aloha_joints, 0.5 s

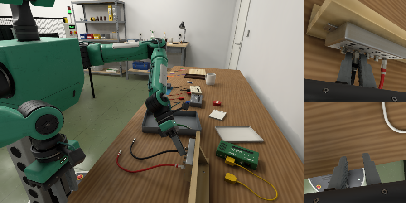R joints 116 69 -123 138 -95 76 -111, 406 -299 126, 9 0 -100, -5 -100 0, 26. L joints 96 24 -117 103 42 -40 -62, 657 -16 82, 58 -41 -71, -1 -87 49, 12. Torso joints 593. Base. Camera 694 -524 511, -26 87 -41, 96 29 0
[1.680, 0.414, -2.034, 1.797, 0.730, -0.696, -1.076, 0.11, 2.023, 1.212, -2.140, 2.401, -1.661, 1.326, -1.929, 0.24, 0.593, 0.000, 0.000, 0.000]

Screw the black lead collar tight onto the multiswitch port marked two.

[1.689, 0.411, -2.038, 1.799, 0.744, -0.701, -1.084, 0.24, 2.023, 1.213, -2.140, 2.402, -1.661, 1.326, -1.930, 0.24, 0.593, 0.000, 0.000, 0.000]
